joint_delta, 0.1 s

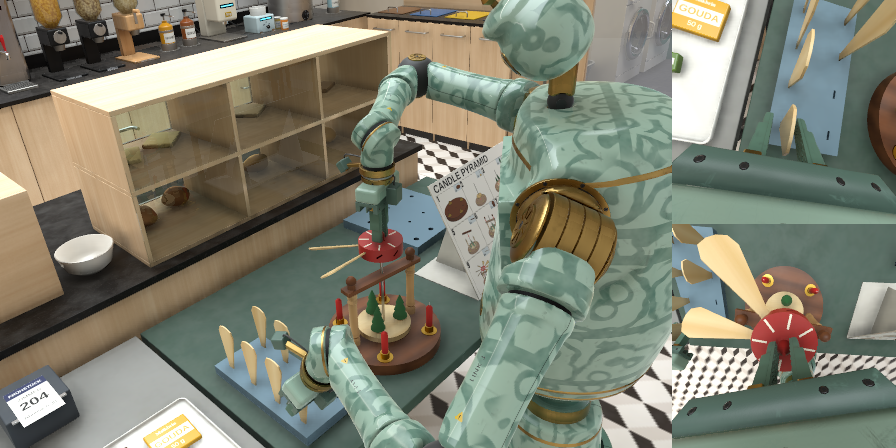R joints 105 32 -99 123 -116 99 -108, 362 -99 267, 0 0 -100, -21 -98 0, 17. L joints 29 47 -50 113 56 -74 45, 455 194 71, 44 -25 -87, -49 -87 0, 30. Torso joints 372. Base. Camera 129 901 853, 27 -84 -48, -96 -27 -7

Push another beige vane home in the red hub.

R500500500500500500500483 L500500500499500501499470 B500500500
